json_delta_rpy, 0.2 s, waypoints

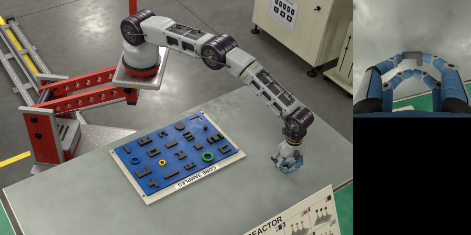R 917 -443 44, 0 0 -100, 94 33 0, 38, tips 18 -26 147, 18 28 146, -18 6 140, -18 -6 140. Base. Camera 644 -1684 1443, -9 72 -69, 99 13 1

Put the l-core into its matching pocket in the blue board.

{"arm": {"position": {"x": -34.8, "y": 21.4, "z": 20.5}, "rotation": {"roll": 0.0, "pitch": 0.0, "yaw": 2.0}, "grip": 0.19, "thumb": {"thumb_x": 0.0, "thumb_y": 17.9, "thumb_z": -5.5}, "index": {"index_x": 0.0, "index_y": -26.7, "index_z": -9.0}, "middle": {"middle_x": 0.0, "middle_y": -3.9, "middle_z": -1.6}, "ring": {"ring_x": 0.0, "ring_y": 3.8, "ring_z": -1.6}}, "base": {"forward": -0.1, "left": 0.1, "turn_left": 0.0}}
